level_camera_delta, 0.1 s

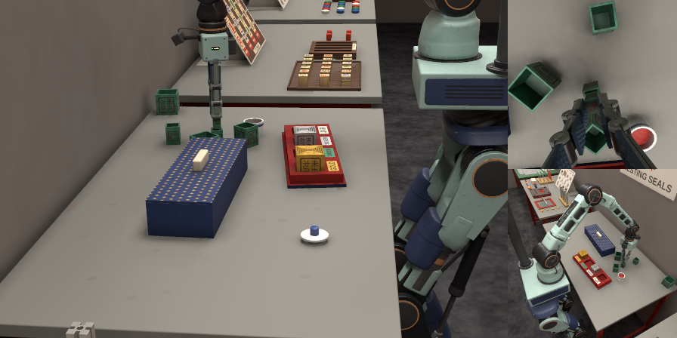R -105 520 1798, -1 100 0, -15 0 99, 17. Base. Camera 614, -1 35 94, 100 3 0

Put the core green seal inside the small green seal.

R500505500500500500483 B500500500
